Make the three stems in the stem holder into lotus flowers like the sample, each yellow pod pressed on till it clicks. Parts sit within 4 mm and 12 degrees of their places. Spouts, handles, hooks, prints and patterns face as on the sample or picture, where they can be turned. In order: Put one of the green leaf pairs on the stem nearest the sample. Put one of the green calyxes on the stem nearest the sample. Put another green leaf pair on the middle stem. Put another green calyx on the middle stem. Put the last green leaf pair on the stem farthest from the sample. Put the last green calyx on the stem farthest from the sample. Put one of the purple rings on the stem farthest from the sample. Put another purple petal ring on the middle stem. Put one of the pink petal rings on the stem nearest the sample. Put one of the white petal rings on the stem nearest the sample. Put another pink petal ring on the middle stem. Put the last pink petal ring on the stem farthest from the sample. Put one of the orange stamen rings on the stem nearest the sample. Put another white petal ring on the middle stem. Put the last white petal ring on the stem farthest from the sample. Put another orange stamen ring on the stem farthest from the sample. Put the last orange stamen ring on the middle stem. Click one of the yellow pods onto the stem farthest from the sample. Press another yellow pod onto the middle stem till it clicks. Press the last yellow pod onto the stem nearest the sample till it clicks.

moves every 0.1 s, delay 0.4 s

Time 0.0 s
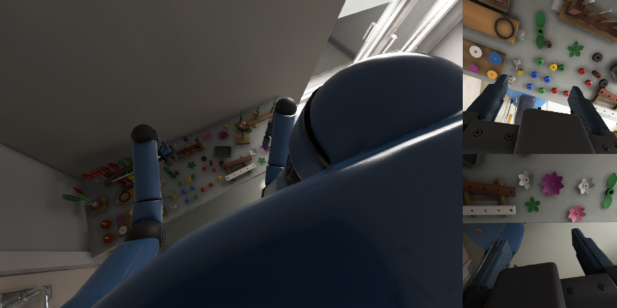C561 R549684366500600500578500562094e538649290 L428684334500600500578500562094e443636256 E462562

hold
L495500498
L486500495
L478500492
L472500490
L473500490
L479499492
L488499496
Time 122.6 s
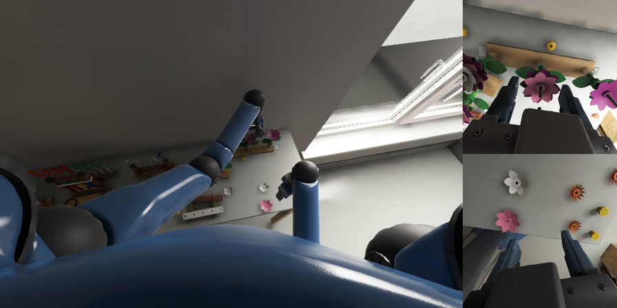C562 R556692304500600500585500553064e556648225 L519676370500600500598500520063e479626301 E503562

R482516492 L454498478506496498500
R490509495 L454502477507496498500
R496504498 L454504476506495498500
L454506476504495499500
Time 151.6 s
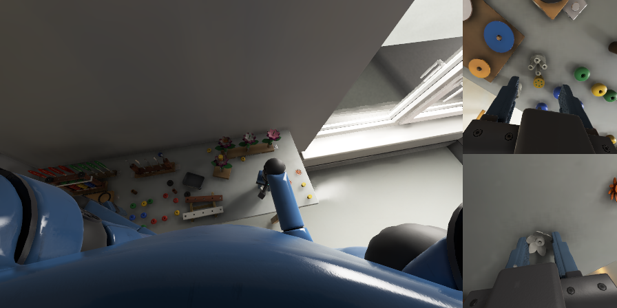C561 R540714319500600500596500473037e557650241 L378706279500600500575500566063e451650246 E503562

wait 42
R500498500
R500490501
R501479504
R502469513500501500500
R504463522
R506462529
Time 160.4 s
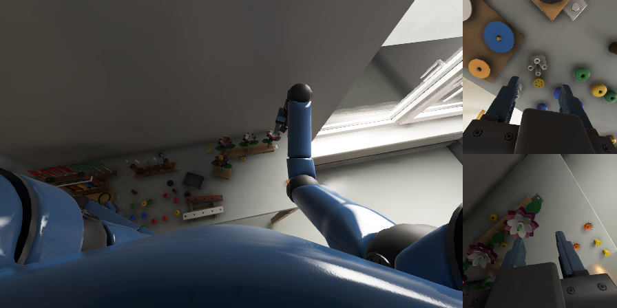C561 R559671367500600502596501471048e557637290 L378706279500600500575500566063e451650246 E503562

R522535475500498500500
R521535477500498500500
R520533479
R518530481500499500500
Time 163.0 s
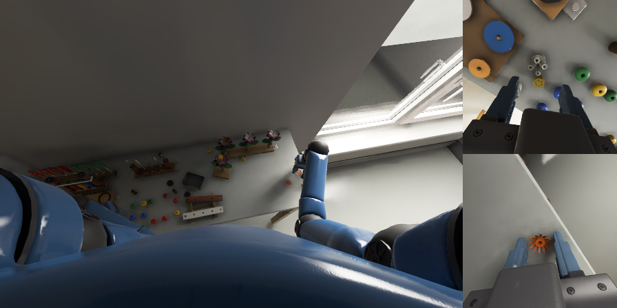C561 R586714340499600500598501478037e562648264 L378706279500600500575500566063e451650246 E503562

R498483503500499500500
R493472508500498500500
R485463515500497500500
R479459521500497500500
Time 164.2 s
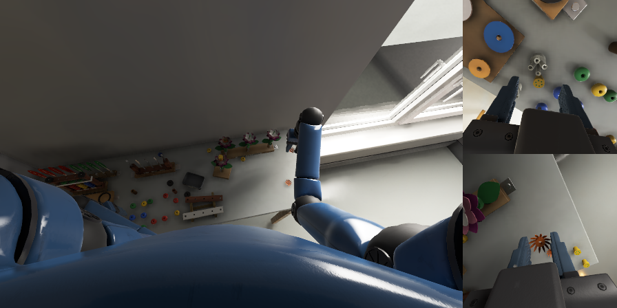C561 R569683357500600501599500487033e560643278 L378706279500600500575500566063e451650246 E503562

R480494521500498500500
R488499513
hold
R500500500
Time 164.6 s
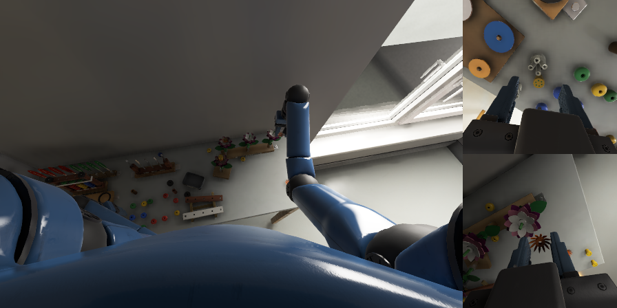C562 R554672372500600500600500493033e555634295 L378706279500600500575500566063e451650246 E503562

hold
hold
R500504500500499500500
R500507500
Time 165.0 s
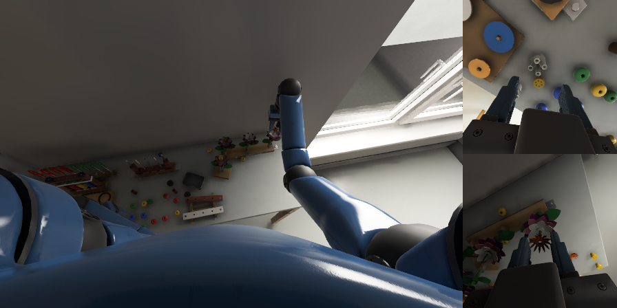C562 R551672376500600500600500493033e554632298 L378706279500600500575500566063e451650246 E503562

R500508500
R500509499
R500511499
R500513500
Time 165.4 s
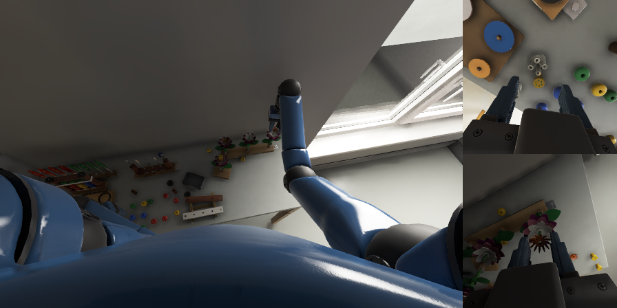C561 R551673376500600500600500494033e554632298 L378706279500600500575500566063e451650246 E503562

R500509500
hold
hold
R500500500500500500509
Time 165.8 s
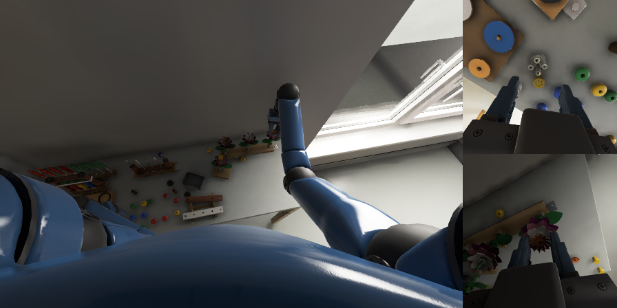C561 R551677376500600500600500494033e554633297 L378706279500600500575500566063e451650246 E503562

hold
hold
hold
R501498499
R501489497
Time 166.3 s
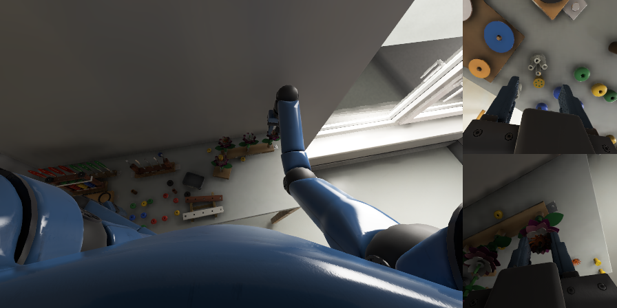C561 R551679376500600500600500494033e554633297 L378706279500600500575500566063e451650246 E503562

R503481493500499500500
R509489478500496500500
R515504462500494500500
R517518455500494500500
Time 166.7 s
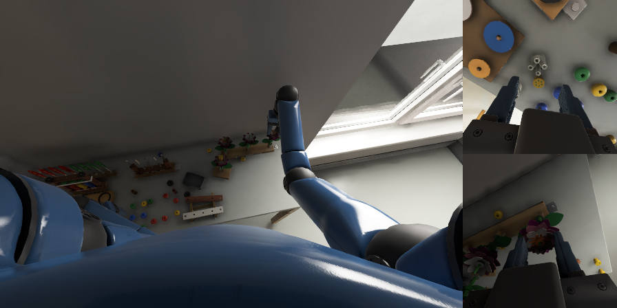C561 R551679376500600500600500494042e554633297 L378706279500600500575500566063e451650246 E503562

R517525456500494500500
R517530458500493500500
R516532460500493500500
R515533460499494500500
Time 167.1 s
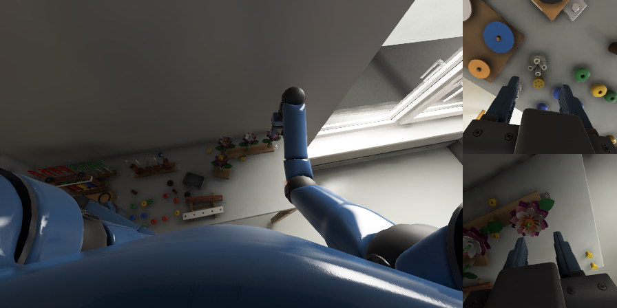C562 R555675366500600500600500500042e556638289 L378706279500600500575500566063e451650246 E503562

R515532461499494499500
R515531463500494499500
R514530465500494500500
R510523474500495500500
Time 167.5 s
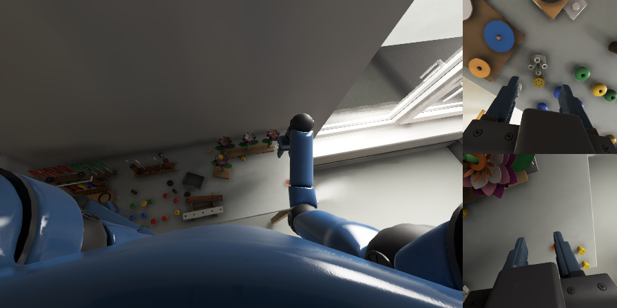C561 R562688347499600501600501510042e558647269 L378706279500600500575500566063e451650246 E503562

R506516483500497500500
R503508491
hold
hold
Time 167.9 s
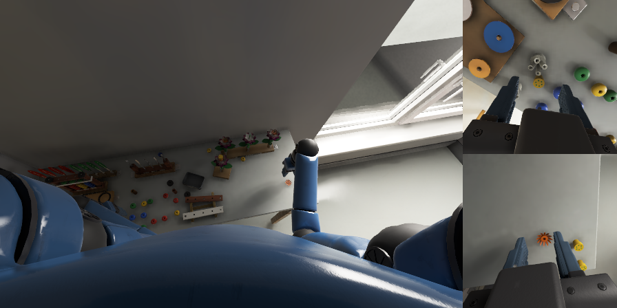C561 R569702331500600500598500519042e557650252 L378706279500600500575500566063e451650246 E503562

hold
R500511500
R500521500
R500518500
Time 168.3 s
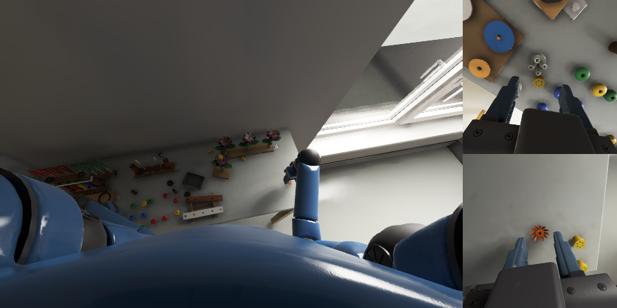C561 R571706326500600500598500522042e557650247 L378706279500600500575500566063e451650246 E503562

R500511500
hold
R500501500
hold
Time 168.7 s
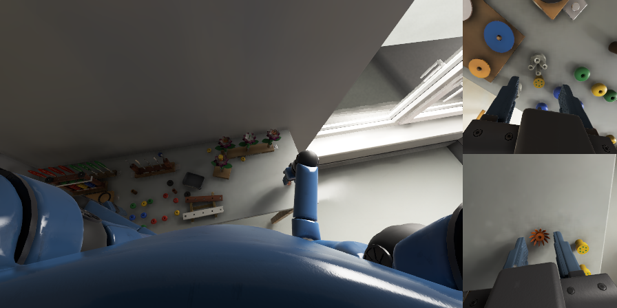C561 R571711326500600500598500522042e557650247 L378706279500600500575500566063e451650246 E503562

hold
R500500500500500500489
hold
hold
R500499500
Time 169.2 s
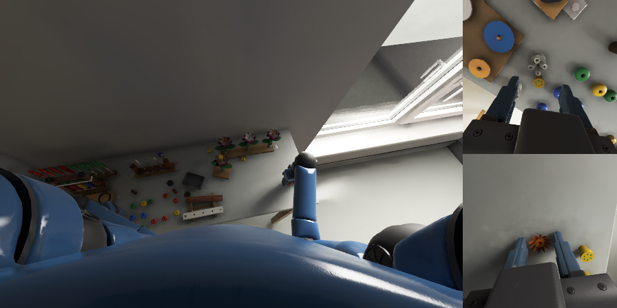C561 R571714326500600500598500522042e557650248 L378706279500600500575500566063e451650246 E503562

R500497500
R499488501500499500500
R496477503
R488467511500497500500
R479461519500496500500
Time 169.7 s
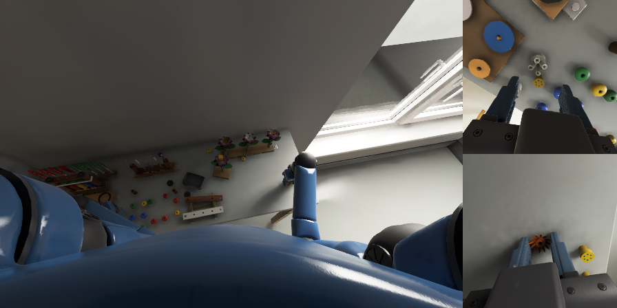C561 R571714326500600500598500522033e557650247 L378706279500600500575500566063e451650246 E503562

R473462525499496500500
R470465528499495500500
R468468530500495500500
R466471531500495500500
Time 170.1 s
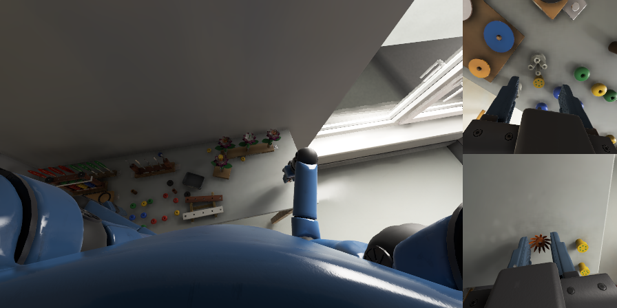C561 R568705328500600500597500524033e557650249 L378706279500600500575500566063e451650246 E503562

R465473532500495500500
R465475532500495501500
R464478533500495501500
R463480534501495500500
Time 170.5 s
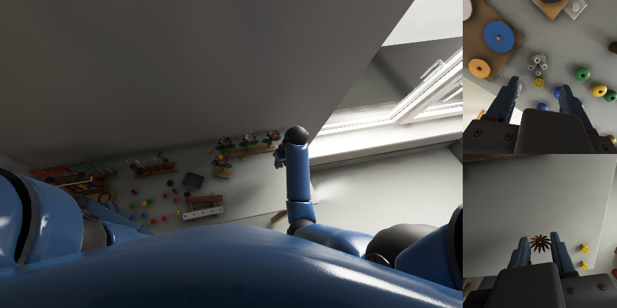C562 R555689340500600500595500531033e556648262 L378706279500600500575500566063e451650246 E503562

R463484534500495500500
R466488531500496501500
R473492524500497501500
R482496516500498500500
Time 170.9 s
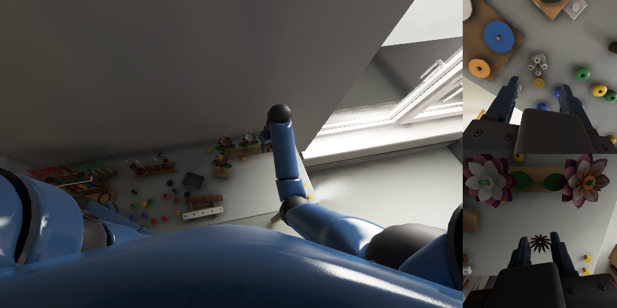C561 R539678355500600500592500538033e550643279 L378706279500600500575500566063e451650246 E503562

R491499508
hold
hold
hold
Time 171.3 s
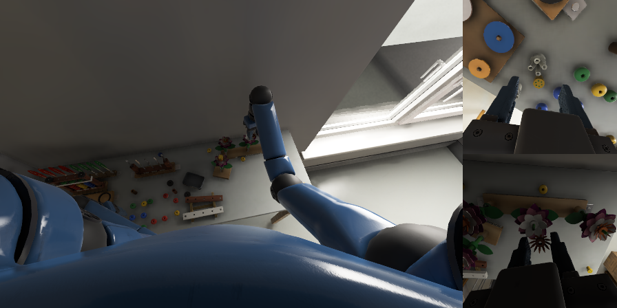C562 R524672368500600499590500544033e543634293 L378706279500600500575500566063e451650246 E503562

hold
R500503500
R501507500501500501500
R501508499
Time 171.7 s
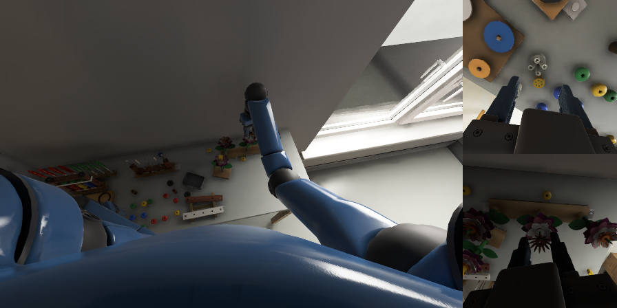C561 R521672370500600500589500545033e542633295 L378706279500600500575500566063e451650246 E503562

R500508500500500500500
R500510500
R500512500
R500509500
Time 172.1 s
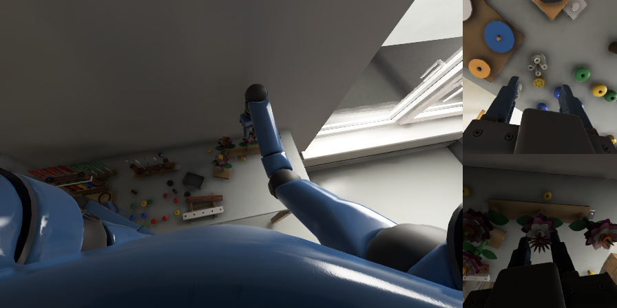C562 R522674370500600500589500545033e542633295 L378706279500600500575500566063e451650246 E503562

hold
hold
R500500499500500500508
hold
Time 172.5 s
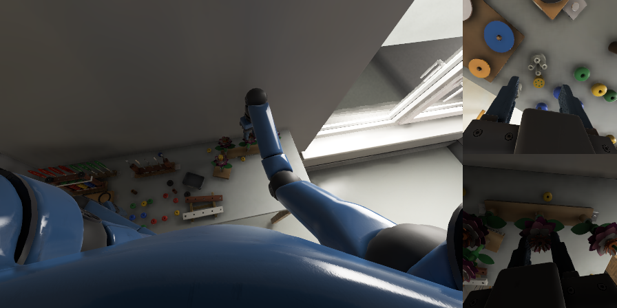C561 R522678370500600500589500545033e542634294 L378706279500600500575500566063e451650246 E503562

hold
hold
R501498500
R503489498
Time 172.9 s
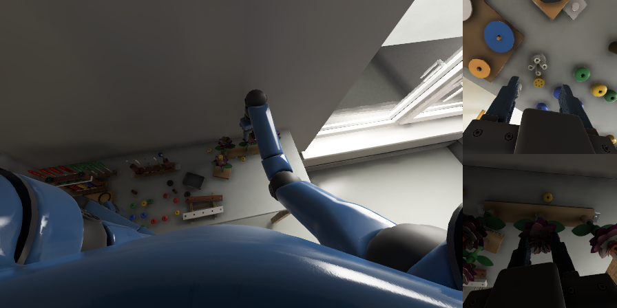C561 R522679370500600500589500545034e542634294 L378706279500600500575500566063e451650246 E503562

R507482494
R519488482500501500500
R532499471
R538508466500501500500
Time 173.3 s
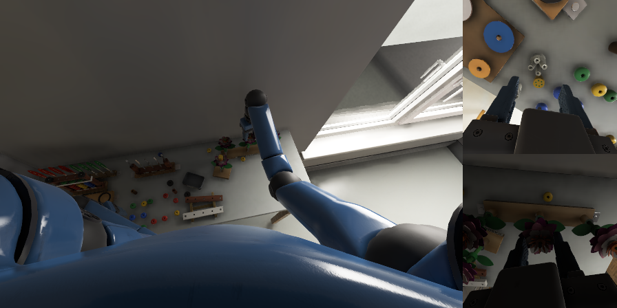C561 R522679370500600500589500545041e542634294 L378706279500600500575500566063e451650246 E503562

R539514466500502500500
R538517467
R537519467
R536521467499501499500
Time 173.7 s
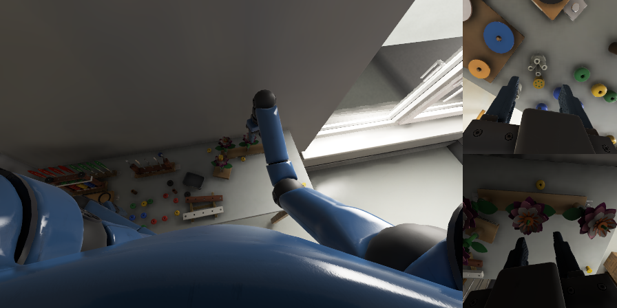C562 R532675361500600501590500544041e549641283 L378706279500600500575500566063e451650246 E503562

R536521467499502499500
R537520468500502500500
R537521468
R536521467500501500500
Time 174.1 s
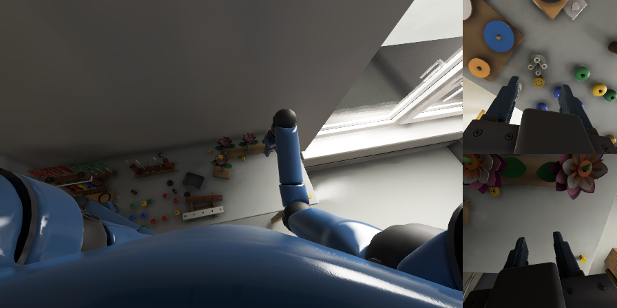C561 R547682348499600501591500542041e554646271 L378706279500600500575500566063e451650246 E503562

R536521467500501499500
R536520468500502499500
R536520468
R535519469
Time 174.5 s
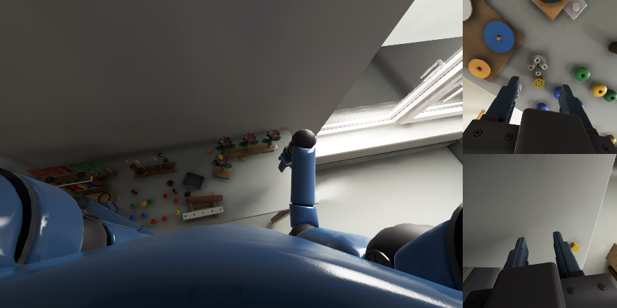C561 R566692332499600500592501540041e557650252 L378706279500600500575500566063e451650246 E503562

R533517471499501499500
R526513478
R517508485500501499500
R509503492
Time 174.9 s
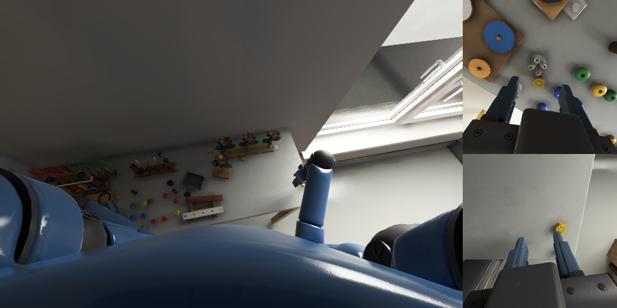C561 R580700319499600501592501538041e556650243 L378706279500600500575500566063e451650246 E503562

hold
hold
hold
hold
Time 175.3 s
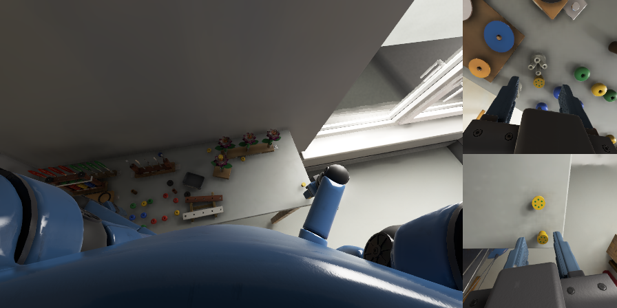C561 R592706309500600500593500537041e553650239 L378706279500600500575500566063e451650246 E503562

R500509501500500501486
R500518501
R500516500
R500510500
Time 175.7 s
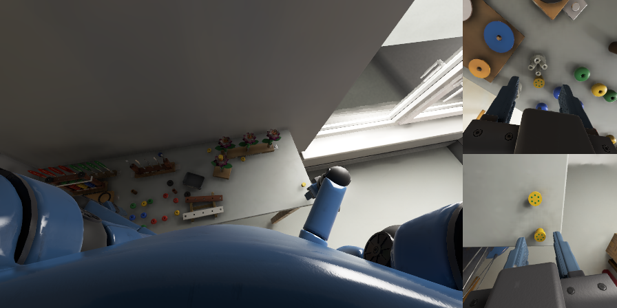C561 R593706308500600500593500537041e553650239 L378706279500600500575500566063e451650246 E503562

hold
R500501500
hold
hold
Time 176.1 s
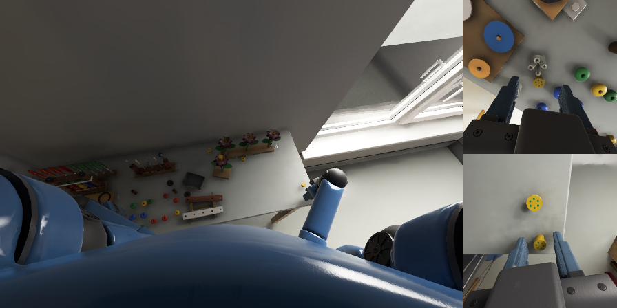C561 R593712308499600500593501537038e553650239 L378706279500600500575500566063e451650246 E503562

hold
hold
R500499500500500500483
hold
R500500500
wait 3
R500494500
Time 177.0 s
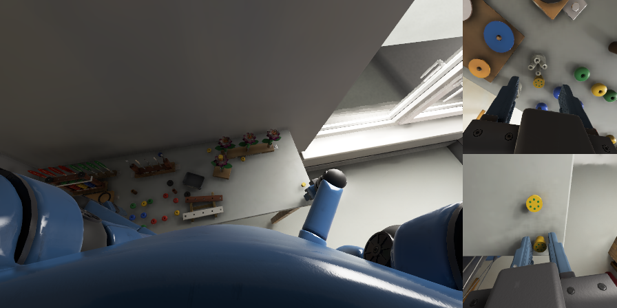C561 R593713309499600500593501537026e554650239 L378706279500600500575500566063e451650246 E503562

R499485501
R497474505
R493465512500498500500
R488462521499497500500
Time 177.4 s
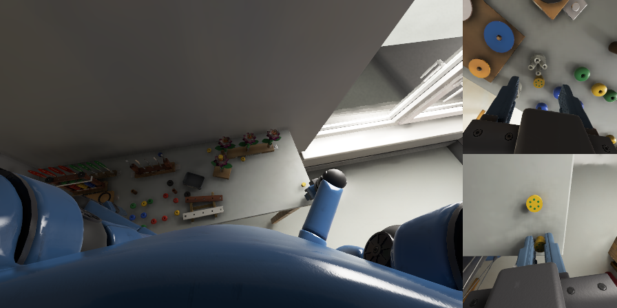C561 R593713309499600500593501537017e554650239 L378706279500600500575500566063e451650246 E503562

R483465528499498500500
R480469533500498500500
R479473536500497501500
R478477538501497501500
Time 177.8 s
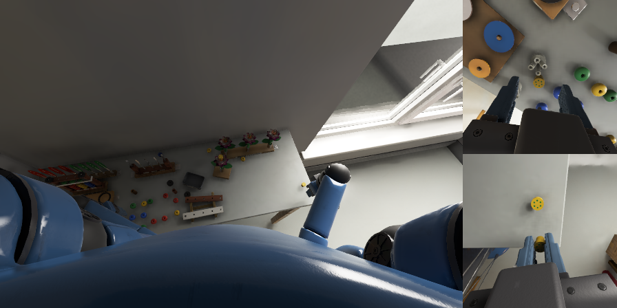C561 R591702311500600501592500538017e554650240 L378706279500600500575500566063e451650246 E503562

R477480539502498500500
R476482540502498500500
R476483541503497500500
R476485541503497500500
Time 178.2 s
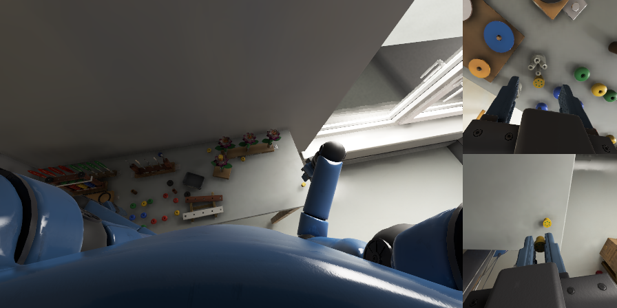C561 R582688325500600500591500542017e559650252 L378706279500600500575500566063e451650246 E503562

R475486541501497500500
R475487541499498501500
R475489541498498501500
R476490539498497500500
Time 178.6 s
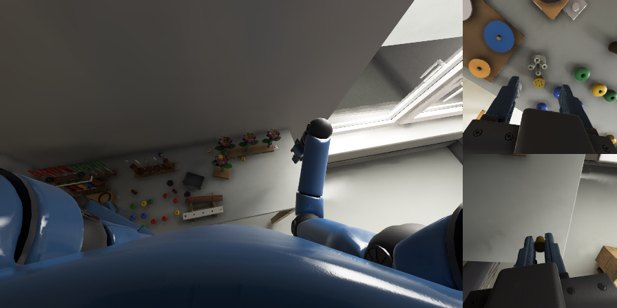C561 R570679345500600503589498546017e559646271 L378706279500600500575500566063e451650246 E503562

R477491537499498500500
R481493530500498501500
R487495521
R493497513500499500500
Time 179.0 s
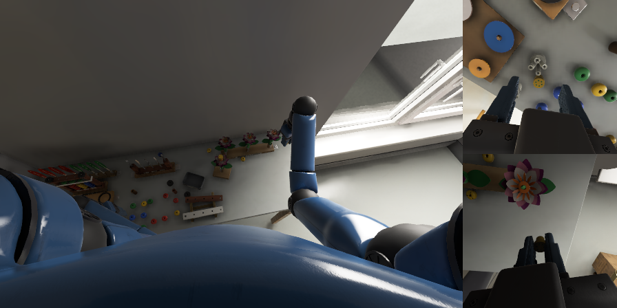C561 R560674361500600501588499548017e558640285 L378706279500600500575500566063e451650246 E503562

R497498505
hold
hold
hold
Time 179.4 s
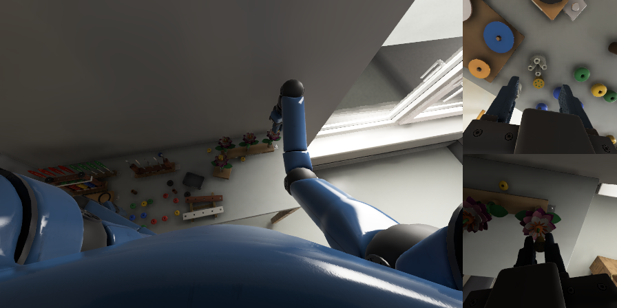C562 R552671375499600500586501551017e555632297 L378706279500600500575500566063e451650246 E503562

R500503499
R500507499
R500508499
R500508500
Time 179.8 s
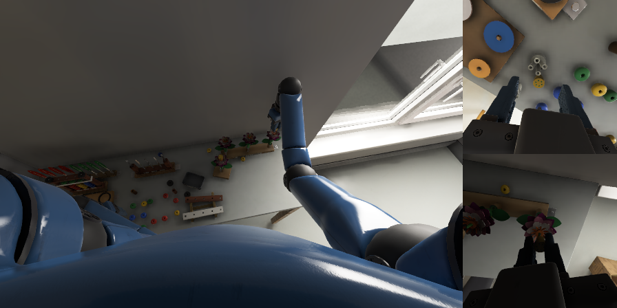C561 R551671376500600500586500551017e554631299 L378706279500600500575500566063e451650246 E503562

R500509500
R500509500
R500511500
R500513499
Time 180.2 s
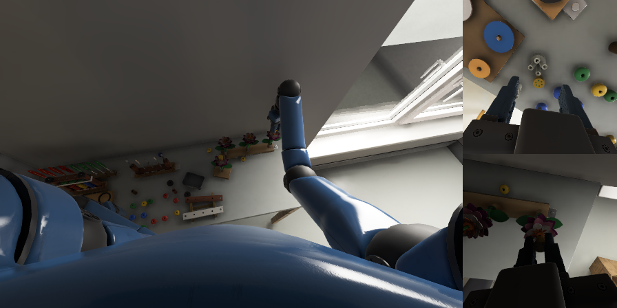C561 R551674376500600500586500551017e554632298 L378706279500600500575500566063e451650246 E503562

R501513498
hold
hold
R501505499
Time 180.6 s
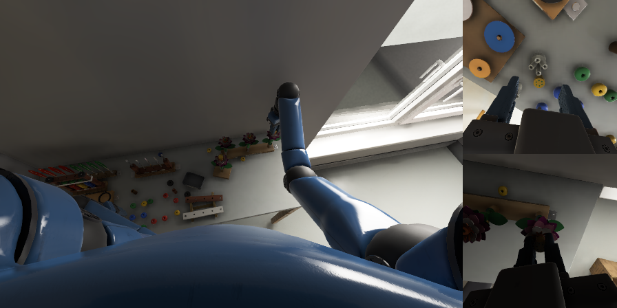C561 R551676377500600501586500551018e554632299 L378706280500600500575500566063e451650247 E503562

R501497499
R501496499
R500496499
hold
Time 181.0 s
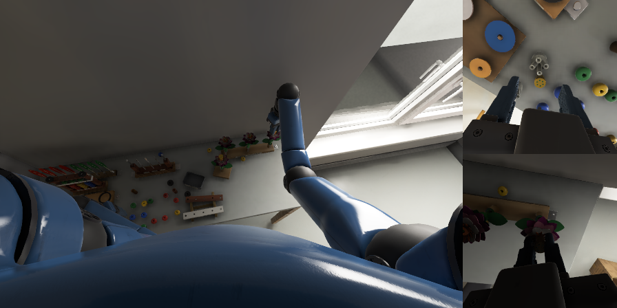C561 R551677377500600501586500551017e554632298 L378706279500600500575500566063e451650247 E503562

hold
hold
hold
hold
